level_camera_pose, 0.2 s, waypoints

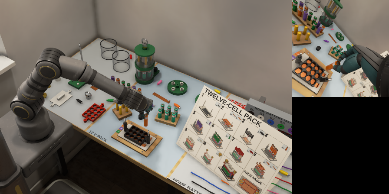R 3 1056 989, 0 100 1, 56 0 83, 7, tips 13 26 104, 13 53 105, 5 37 56. Base. Camera 2029, 0 69 72, 100 0 0
R501764497500600501556500583007t500500500i500500500m500500500 B500500500

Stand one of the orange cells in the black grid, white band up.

R501765497500600500556500583000t500504499i501496499
